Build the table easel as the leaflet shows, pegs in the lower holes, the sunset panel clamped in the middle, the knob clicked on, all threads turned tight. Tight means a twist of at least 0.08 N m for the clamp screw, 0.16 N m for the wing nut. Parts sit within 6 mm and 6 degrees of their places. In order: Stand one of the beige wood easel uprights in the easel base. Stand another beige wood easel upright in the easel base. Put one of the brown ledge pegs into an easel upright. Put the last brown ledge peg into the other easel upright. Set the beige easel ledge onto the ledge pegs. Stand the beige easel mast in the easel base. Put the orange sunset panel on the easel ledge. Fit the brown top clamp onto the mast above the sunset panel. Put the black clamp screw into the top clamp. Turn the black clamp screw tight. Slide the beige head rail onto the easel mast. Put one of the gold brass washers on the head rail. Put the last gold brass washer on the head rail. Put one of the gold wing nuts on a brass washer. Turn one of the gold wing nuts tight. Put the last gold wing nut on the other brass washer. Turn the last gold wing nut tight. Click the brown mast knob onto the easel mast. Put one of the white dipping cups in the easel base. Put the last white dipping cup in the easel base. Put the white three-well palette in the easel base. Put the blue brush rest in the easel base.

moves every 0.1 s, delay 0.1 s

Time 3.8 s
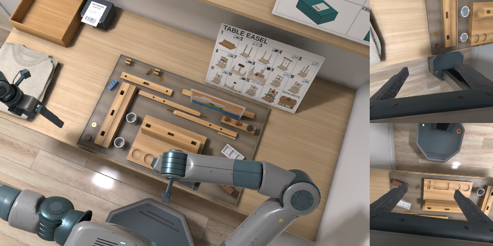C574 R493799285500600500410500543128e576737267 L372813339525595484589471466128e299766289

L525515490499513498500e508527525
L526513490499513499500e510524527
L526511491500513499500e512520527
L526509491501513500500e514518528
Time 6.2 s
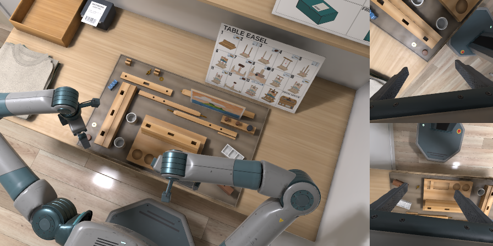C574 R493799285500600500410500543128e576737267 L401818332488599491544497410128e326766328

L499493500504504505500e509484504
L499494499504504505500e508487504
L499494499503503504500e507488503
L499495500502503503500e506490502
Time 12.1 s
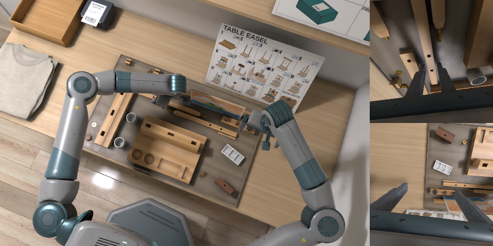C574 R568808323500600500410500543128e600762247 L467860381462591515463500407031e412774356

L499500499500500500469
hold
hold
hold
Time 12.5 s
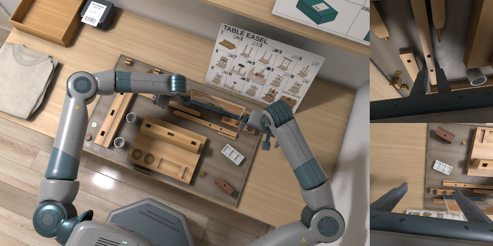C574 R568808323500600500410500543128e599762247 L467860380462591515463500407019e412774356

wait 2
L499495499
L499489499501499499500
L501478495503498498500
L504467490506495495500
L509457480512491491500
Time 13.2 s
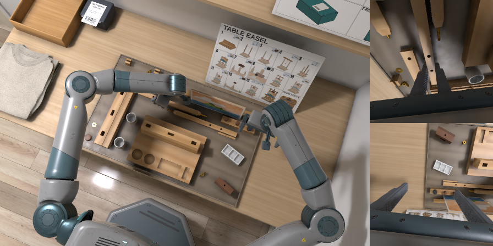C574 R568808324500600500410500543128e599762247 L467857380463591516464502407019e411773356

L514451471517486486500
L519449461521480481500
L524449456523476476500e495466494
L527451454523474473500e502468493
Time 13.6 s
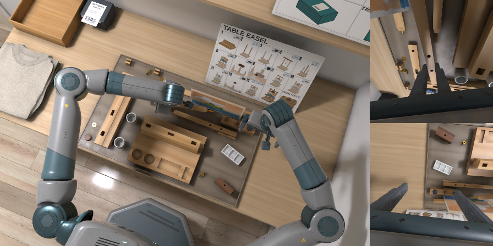C574 R568808323500600500410500543128e599762247 L472842371474592529481525405019e407764355

L529454454523472471500
L530459455520472469500
L531462457518472468500
L532467458516472466500
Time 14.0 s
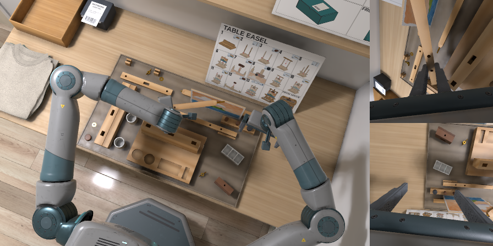C574 R568808323500600500410500543128e599762247 L482827357491588547521548415019e408754353

L533471460514472465500e533488491
L535476460512473463500e538481486
L536482462511475462500e542481484
L538489463509477461500e546479480
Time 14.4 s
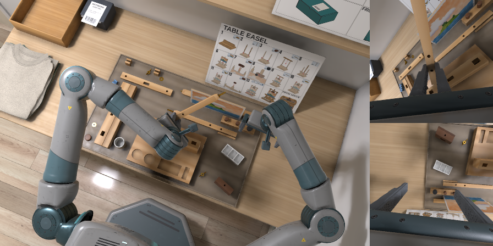C574 R568808323500600500410500543128e599762248 L493819344507579561563544436019e418749350

L538496465508479461500e550482477
L536503470506482463500e550488477
L532508475505486467500e547494478
L524509482503490475500e537497482
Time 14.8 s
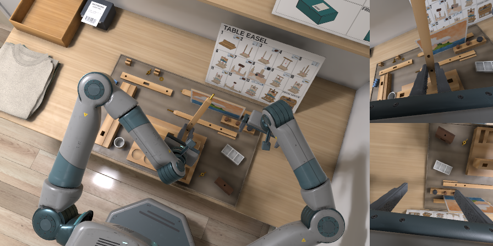C574 R568808323500600500410500543128e599762248 L505818334523566571588517456019e434743343

L516508488502494483500e527498486
L508505493501497490500e515499492
hold
hold
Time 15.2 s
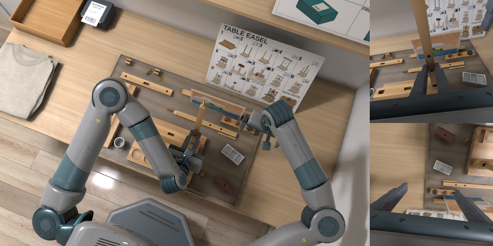C574 R568808323500600500410500543128e599761248 L511820330529559575593501463019e444741338

hold
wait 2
L499501499
L499503499
L498505499
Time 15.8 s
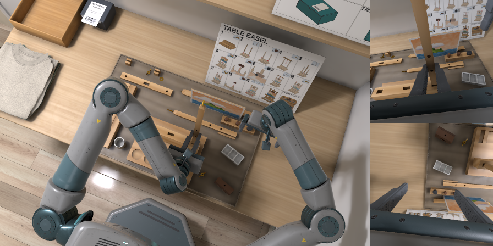C574 R568808323500600500410500543128e599762248 L511821330530559575593500463019e445741338

L498506499
L498506499
L498506498
L498505498
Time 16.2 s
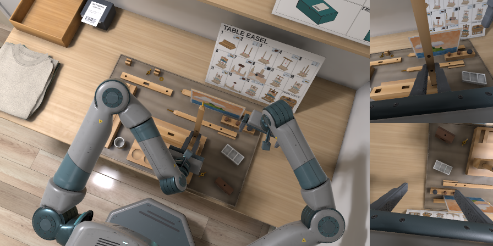C574 R568808323500600500410500543128e599762248 L511823329530559575593500463019e446743338

L498504498
hold
L499502499500500500500
hold
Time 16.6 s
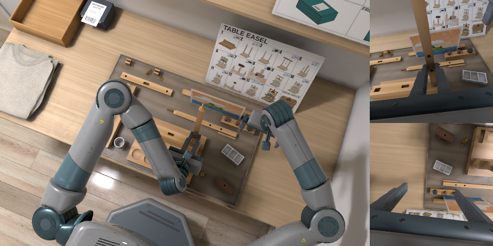C574 R568808323500600500410500543128e599761248 L511824329530559575593500463019e447744338

hold
hold
L498501499
L498504498
L498510497
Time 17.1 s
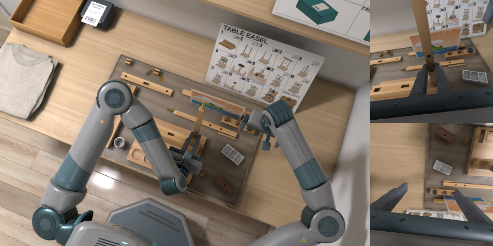C574 R568808323500600500410500543128e599762248 L511825329530559575593500463019e447744338

L498515496
L497518496
L497520495e509515500
L497519496
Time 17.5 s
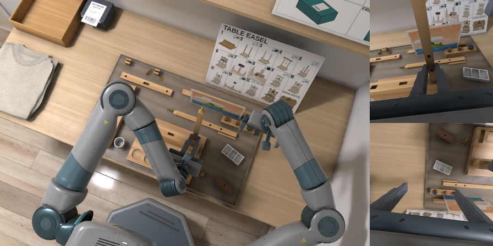C574 R568808323500600500410500543128e599762248 L510830328530559575593500463019e449748338

L498516496
L498511497
L498507498
hold
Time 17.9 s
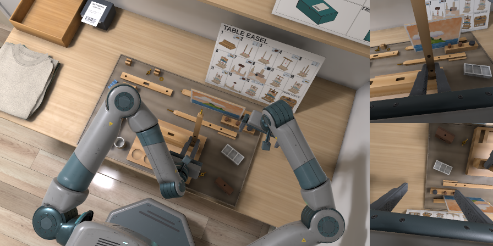C574 R568808323500600500410500543128e599762248 L510835327530559575593500463019e451752338

hold
hold
L499500499500500500519
hold
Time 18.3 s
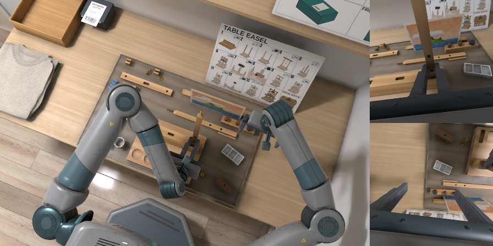C574 R568808323500600500410500543128e599762248 L510835327530559575593500463022e452753338

hold
hold
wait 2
R501493498e499489497 L497496497
R505485496e499480492 L496492493
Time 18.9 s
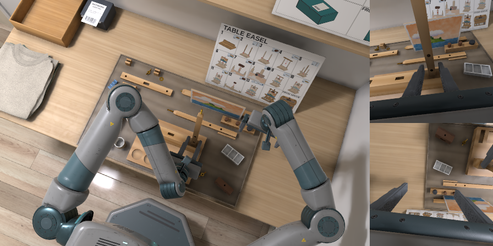C574 R568808323500600500410500543128e599762248 L510835327530559575593500463038e452753338

R513471493e499473488 L492481487501502502500
R519459490e498467485 L488469482501505504500e496462488
R525451488e496462483 L484455482501509508500e485440482
R528447488e493460483 L481445483502512510500e471431483
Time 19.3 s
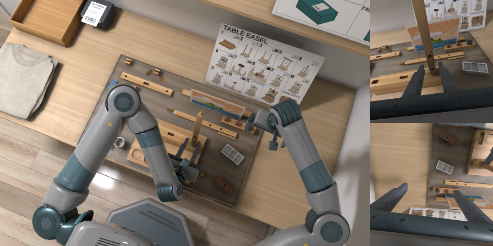C574 R572799321500600500410500543128e599754244 L508829323531559575592503460038e452749337

R529446488e491458483 L478436487502515512500e452431488
R529447488e490463486 L477429491502518514500e434435492
R525454490e491472490 L478424497501521514500e416446501
R519465492e493479494 L479422503500523513500e401461507
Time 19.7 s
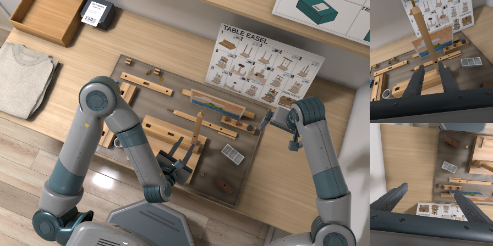C574 R582783318499600500410500543128e597741238 L501809319535562570582516446038e440726331

R511478495e494486497 L482426515498524510500
R505488497 L485434527495524506506
L491452541491524502500
L496473552487524499500
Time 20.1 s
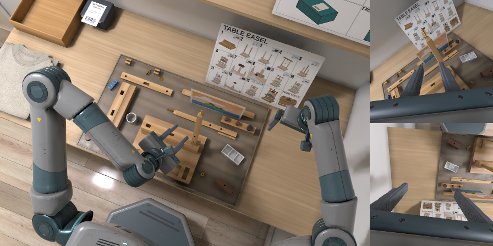C574 R586776316500600500410500543128e595735236 L496787324544568558563522426044e407716334

L500500560486523496500
L503523562485521494500
L503542558486520494500e450576525
R499499499 L501555552487519494500e462572519
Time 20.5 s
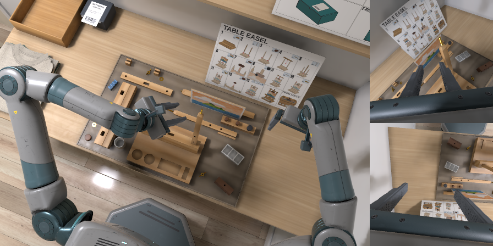C574 R586775316500600500410500543128e595735236 L497787342558575533543506410044e379734344

L499564544490520495500
L496570538492521495500
L494573531495523495500
L491576526497524495500
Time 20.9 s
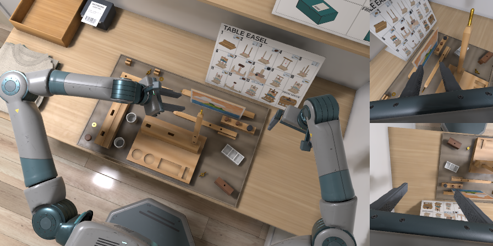C574 R586775316500600500410500543128e595735236 L496807357566574510522493403044e367757350

L488577521500526494500
L485578515502528493500e492568501
L482575511504529492500e494567498
L481570506506528491500e497563496
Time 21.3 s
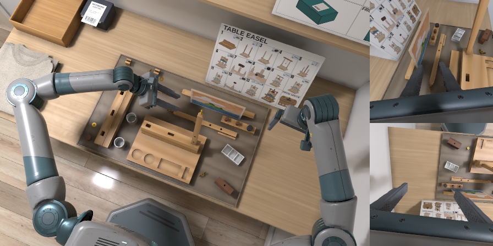C574 R586775316500600500410500543128e595735236 L493832364570570488492491401044e363779351

L483558503506524491500e498551495
L487543500505518493500e501538496
L492526499504512495500
hold
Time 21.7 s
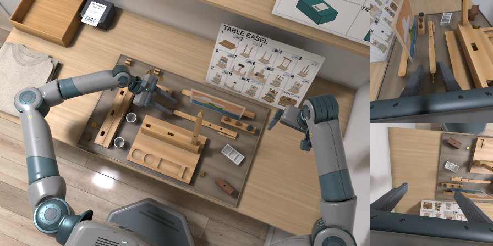C574 R586775316500600500410500543128e595735236 L487850365571565474467498406044e361796350

L498505499
hold
hold
hold
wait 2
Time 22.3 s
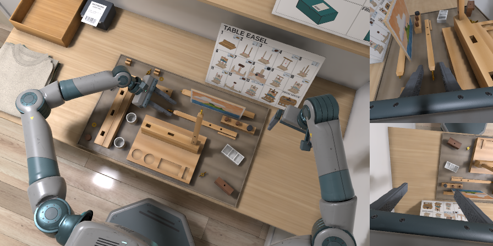C574 R586775316500600500410500543128e595735236 L487853365571564472463500407044e361799349

hold
R500500498
L500499499
hold
R500499499
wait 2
L503501498
L506504496
L511509494
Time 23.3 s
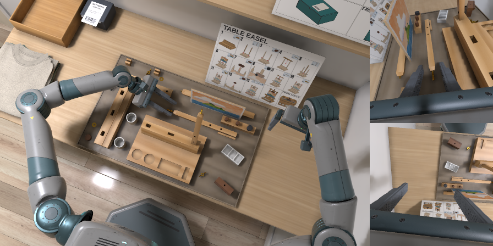C574 R586776316500600500410500543128e595735236 L487853365571564472463500407044e362799349

L515513493
L516514492
L515513493
L511510494
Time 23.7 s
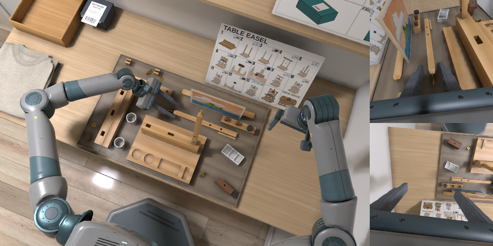C574 R586776316500600500410500543128e595735236 L491856363571564472463500407044e365802350

L508506496500500500500
L504503498
hold
hold
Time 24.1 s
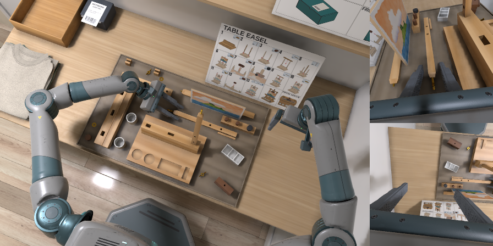C574 R586776316500600500410500543128e595735236 L494859362571564472463500407044e368803351

L500499499500500500460
L500499499500500500460
L499499499500500500474
hold
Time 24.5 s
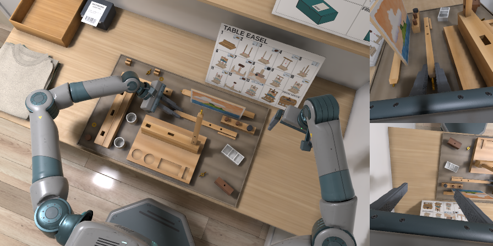C574 R586776316500600500410500543128e595735236 L495859362571564472463500407019e368803351

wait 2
L500494499
L500488499
L501473500501501499500e502487503
L503459502502501499500e504479505
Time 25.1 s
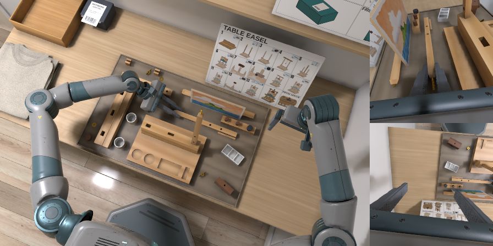C574 R586776316500600500410500543128e595735236 L495858362571565472463500407019e368803351

L506442504504503498500e505471506
L509430505505505498500e510468507
L512420506507506497500e515464508
L513414506508507497500e516462507
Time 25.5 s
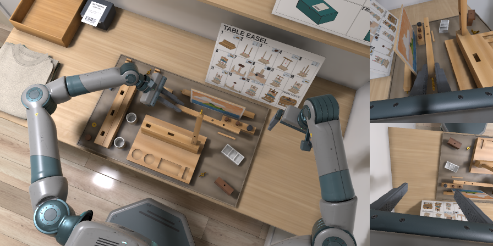C574 R586775316500600500410500543128e595735236 L497840364571565472460504408019e368794352

L513411504509508496500e518461507
L511410502510509496500e519460505
L510410499511509496500e518459503
L508411496513509497500e521455502
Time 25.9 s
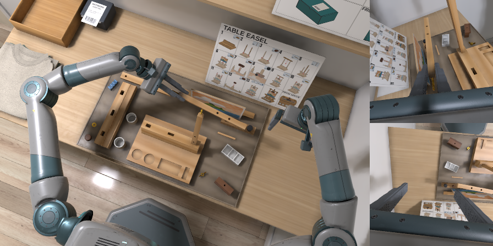C574 R586775316500600500410500543128e595735236 L501812365571565472452515413019e373782354

L506411493514509497500e520455500
L504411489516511498500e519452497
L499413484519512498500e517451495
L494416479522514499500e514449492
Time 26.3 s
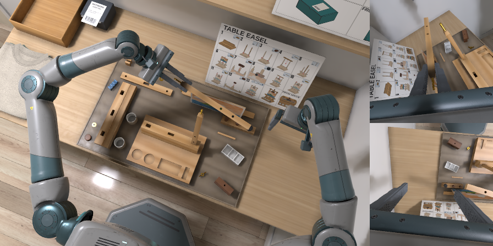C574 R586776316500600500410500543128e595735236 L503784364569568475444529423019e379767354

L487422475527516501500e509448488
L480432471532518503500
L472448470536520507500
L465466473539522510500
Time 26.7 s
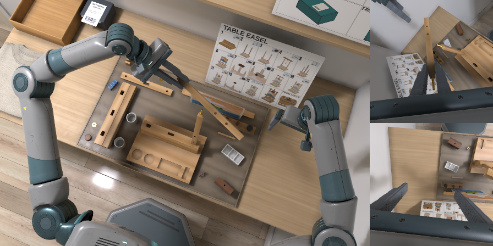C574 R586776316500600500410500543128e595735236 L499760356564575485431549446019e381750351

L460487479540523515500
L457504486540523518500e489473486
L456519495539522521500e489480489
L457529502537522524500e490486492
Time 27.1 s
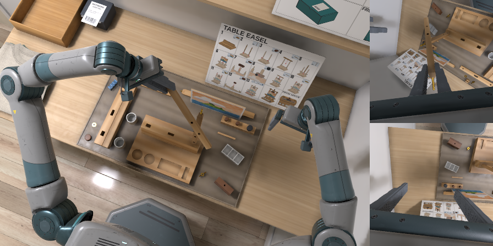C574 R586775316500600500410500543128e595735236 L487756349550586507414550489019e379738346

L459535508533521525500e494493495
L462536512529519525500
L468533514524516523500
L473528513519513520500
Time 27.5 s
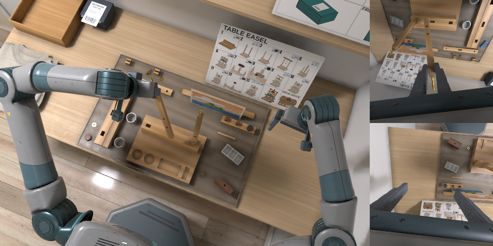C574 R586776316500600500410500543128e595735236 L474767352530590531406523524019e375734343

L481520510514509515500
L487514507509506511500
hold
L496503501
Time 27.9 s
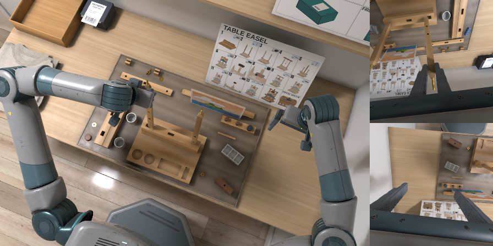C574 R586776316500600500410500543128e595735236 L468774356518589543407502536019e375735344

hold
hold
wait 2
L499500499
L499502499
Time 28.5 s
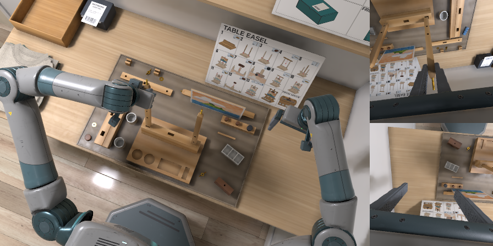C574 R586776316500600500410500543128e595735236 L468774356517588543407500537019e376735344

L499504499
L498506499
L498507498
L498507498
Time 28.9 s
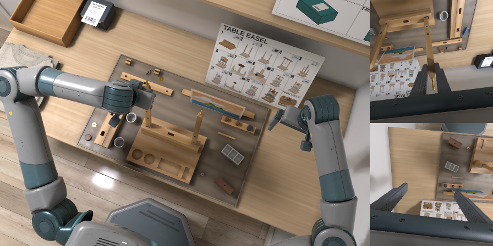C574 R586776316500600500410500543128e595735236 L468776356517588543407500537019e375736344

L498506498
L499506498
L499504498
L499503498
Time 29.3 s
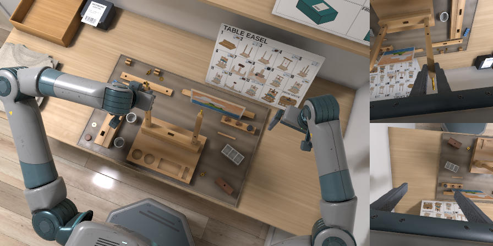C574 R586776316500600500410500543128e595735236 L467778356517588543407500537019e375737344

L499501498500500500500
hold
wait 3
L499501499
L499504498
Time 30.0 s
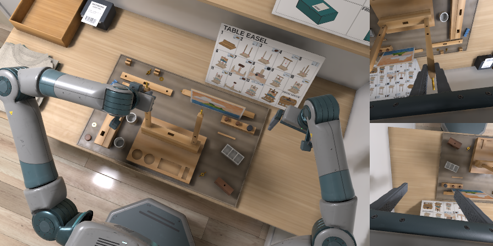C574 R586776316500600500410500543128e595735236 L467779355517588544407500537019e375737345

L499510497
L498515496
L498519495
L497520495e498508503
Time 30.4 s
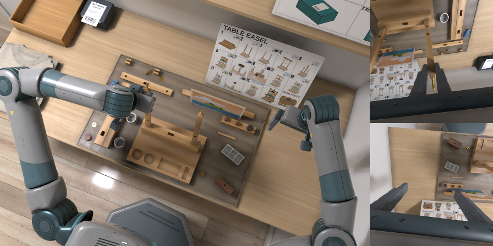C574 R586776316500600500410500543128e595735236 L467782355517588544407500537019e375738345

L498519495
L498515496
L498511496
hold
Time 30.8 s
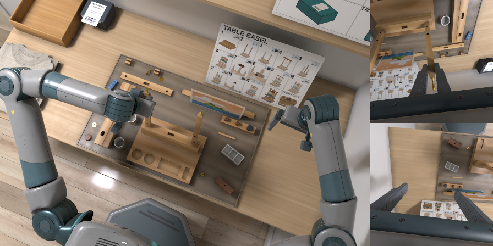C574 R586776316500600500410500543128e595735236 L467788354517588544407500537019e374741346

L499503498
hold
L499500499
hold
hold
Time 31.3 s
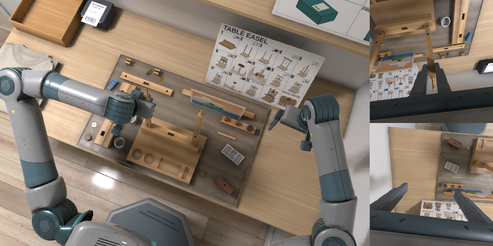C574 R586776316500600500410500543128e595735236 L466790353517588544407500537019e374741346

hold
L499500499500500500519
hold
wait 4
R496505501502500499500 L499495498
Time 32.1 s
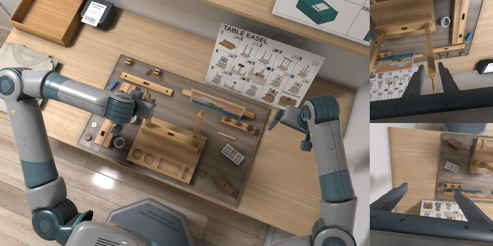C574 R586776316500600500410500543128e595735236 L466790353517588544407500537038e374741346

R492514505504501498500 L497491495
R486529511507502496500 L493486489
R481543517509503494500 L486484484
R476555522511504492500e508518502 L473486480
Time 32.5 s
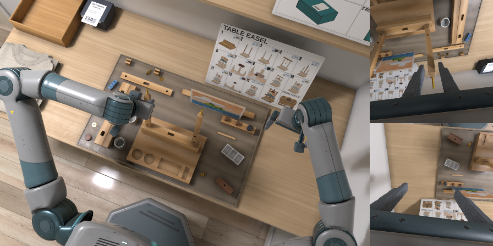C574 R584781318503600504410501544128e596737235 L465787351517588544407500537038e374740346

R472563525513505492460e507519505 L459490481
R470568526514505492460 L444494488
R469569527514505492460 L435495496
R468569527514504493460 L433495502
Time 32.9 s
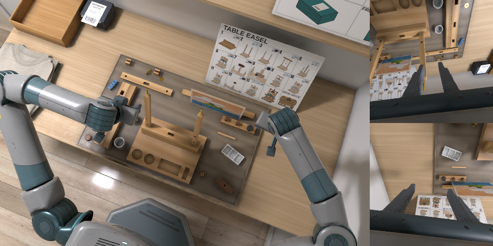C574 R576802326513598517413503549073e599742236 L452784346517588544407500537038e364739342

R467568528513504494470 L436495505e437522476
R466568527513504494500 L448495504
R464566527513504494500 L462496501
R464562526512504495500 L479498499
